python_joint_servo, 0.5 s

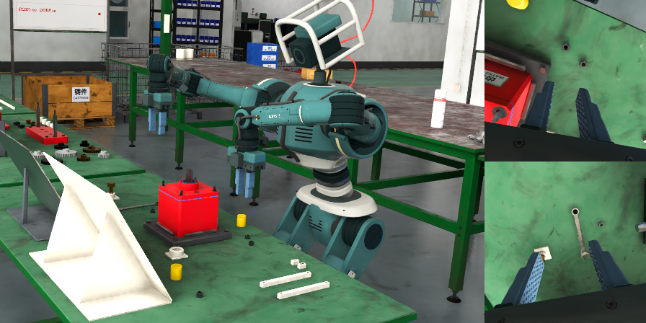R joints 104 62 -83 103 -79 106 -137, 431 -311 247, 1 0 -100, 0 100 0, 56. L joints 112 38 -109 118 103 -78 83, 381 122 146, 0 0 -100, -12 99 0, 28. Torso joints 349. Base. Camera 1423 1582 654, -56 -80 -23, -82 56 6
right.servo_j([1.809, 1.081, -1.451, 1.801, -1.382, 1.856, -2.385])
right.gripper.move(0.056)
left.servo_j([1.951, 0.656, -1.899, 2.056, 1.801, -1.353, 1.446])
left.gripper.move(0.028)
torso.move(0.349)
base.move(0.000, 0.000, 0.000)

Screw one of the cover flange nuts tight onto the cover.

right.servo_j([1.809, 1.080, -1.451, 1.801, -1.382, 1.857, -2.385])
left.servo_j([1.836, 0.750, -2.033, 2.130, 1.596, -1.234, 1.504])
